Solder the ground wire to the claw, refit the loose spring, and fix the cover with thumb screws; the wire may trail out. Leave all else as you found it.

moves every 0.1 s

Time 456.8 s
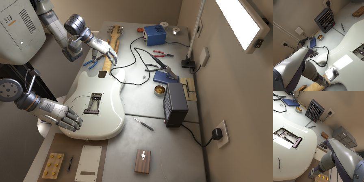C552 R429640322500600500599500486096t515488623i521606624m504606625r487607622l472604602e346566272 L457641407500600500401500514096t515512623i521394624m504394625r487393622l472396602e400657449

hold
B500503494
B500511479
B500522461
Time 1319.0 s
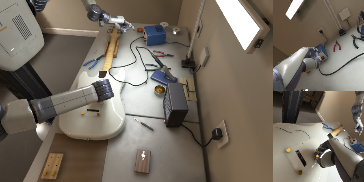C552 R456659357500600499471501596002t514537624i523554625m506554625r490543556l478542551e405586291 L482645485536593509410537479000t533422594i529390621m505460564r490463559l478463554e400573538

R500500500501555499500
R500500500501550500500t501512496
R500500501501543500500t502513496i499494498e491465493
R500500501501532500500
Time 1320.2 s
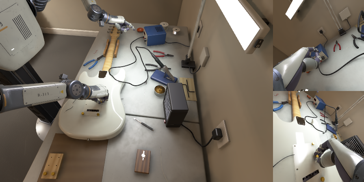C552 R456659358500600499574501567003t514537624i524554625m506555626r490543556l478542551e399562287 L482645485536593509410537479000t533422594i529390621m505460564r490463559l478463554e400573538

R500501500500542500500t502513496i499495498m500494497
R500500500500551499500t503513496m500492497e501546496
R501500500500557499500i498495498
R501500501500562499500e526529524
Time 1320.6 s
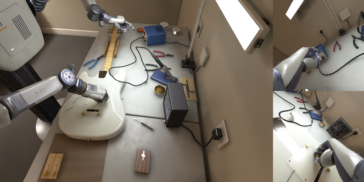C552 R456659358500600500599500514002t514537624i524554625m506555626r490543556l478542551e398579284 L482645485536593509410537479000t533422594i529390621m505460564r490463559l478463554e400573538

R501501500500562500500
R500501500500562500500e535519541
R500501500500562501500e533517543
R500500500500562501500e530516545
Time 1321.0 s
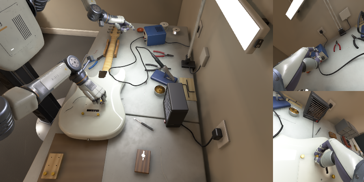C552 R456659358501600501580500440002t514537624i523554625m506554626r490543556l478542551e410587297 L482645485536593509410537479000t533422594i529390621m505460564r490463559l478463554e400573538

R500501500500562501500e527509544
R500501500499562501500e523505541
R500500500499560502500e519497536
R500500500500542502500
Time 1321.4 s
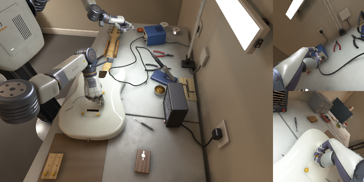C552 R456659358501600500515500401002t514537624i523554625m506554626r490543556l478542551e418589312 L482645485536593509410537479000t533422594i529390621m505460564r490463559l478463554e400573538

R500500500
R500500500500506501500
hold
Rt503512496i499495498m499495497
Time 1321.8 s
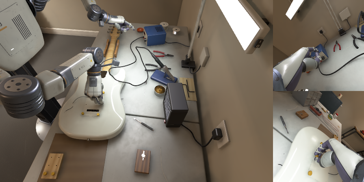C552 R456659358501600500496500400003t514537624i523554625m506554626r490543556l478542551e420589315 L482645485536593509410537479000t533422594i529390621m505460564r490463559l478463554e400573538

Rt502510497i499496499
Re498508498
Ri499496498m500495498e496517497
R500501500500499500500t501506499i499497499m500497499e495521497
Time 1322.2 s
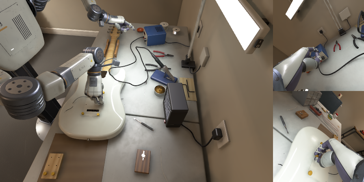C552 R456659358500600500496500400003t515537624i524554626m506555625r490543556l478542551e419592314 L482645485536593509410537479000t533422594i529390621m505460564r490463559l478463554e400573538

Rt500501500i500499500m500499500e496516498
R500501500500498500500t500498500i500502500m500502500
R499501500500497500500t500496500i500504500m500504500
R500501500500489500500t500494500i500508500m500508500r500499501l500499501
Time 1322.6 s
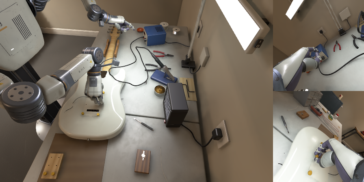C552 R456659358500600500499500400007t514534625i524557626m506557626r490543556l478542551e418596313 L482645485536593509410537479000t533422594i529390621m505460564r490463559l478463554e400573538

R500500500500470500500i500508500m500507500r500500503l500499504
R500500499500451500500t501498500i500505500r500499504l500499503
R499499499500441500500i500501500m501501500r500497504l501499505e485475465
R498500499500438500500r500498504l501499504
